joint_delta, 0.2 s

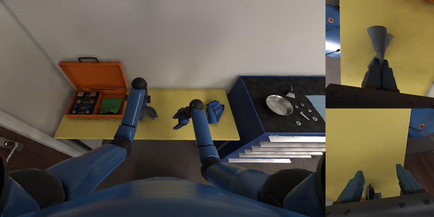R joints -5 11 85 26 -93 -83, 502 -84 84, 0 44 -90, -100 1 0, 69. L joints -11 24 82 0 -105 -79, 573 117 153, 2 0 -100, 100 0 2, 6. Torso joints 775. Base. Head 0 57. Camera 100 0 887, 54 0 -84, 0 -100 0

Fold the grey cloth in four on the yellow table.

R500499501500499500500 L506547431507488496499 B500500500
